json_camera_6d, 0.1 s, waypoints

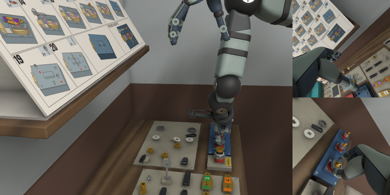R 245 140 949, 4 93 36, 41 -34 85, 14, tips 11 21 104, 13 58 105, 5 37 53, -9 36 47. L 103 -117 550, 6 94 34, 99 -3 -10, 81, tips 13 10 103, 18 -89 104, 3 -89 105, -11 -90 102. Base. Camera 1320, -6 -94 -34
{"right": {"position": [0.245, 0.140, 0.949], "rotation": [-0.910, -0.109, 0.399, 0.411, -0.341, 0.845], "gripper": 0.014, "thumb": [0.011, 0.021, 0.104], "index": [0.013, 0.058, 0.105], "middle": [0.005, 0.037, 0.053], "ring": [-0.009, 0.036, 0.047]}, "left": {"position": [0.103, -0.117, 0.550], "rotation": [0.088, -0.348, 0.933, 0.994, -0.026, -0.103], "gripper": 0.081, "thumb": [0.013, 0.010, 0.103], "index": [0.018, -0.089, 0.104], "middle": [0.003, -0.089, 0.105], "ring": [-0.011, -0.090, 0.102]}, "base": [0.000, 0.000, 0.000]}

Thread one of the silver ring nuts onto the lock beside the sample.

{"right": {"position": [0.245, 0.140, 0.948], "rotation": [-0.766, -0.190, 0.614, 0.641, -0.302, 0.706], "gripper": 0.001, "thumb": [0.016, 0.038, 0.099], "index": [0.015, 0.042, 0.100], "middle": [0.005, 0.038, 0.053], "ring": [-0.009, 0.036, 0.047]}, "left": {"position": [0.104, -0.117, 0.551], "rotation": [0.088, -0.348, 0.933, 0.994, -0.025, -0.103], "gripper": 0.081, "thumb": [0.013, 0.010, 0.103], "index": [0.018, -0.089, 0.104], "middle": [0.003, -0.089, 0.105], "ring": [-0.011, -0.090, 0.102]}, "base": [0.001, -0.001, 0.000]}
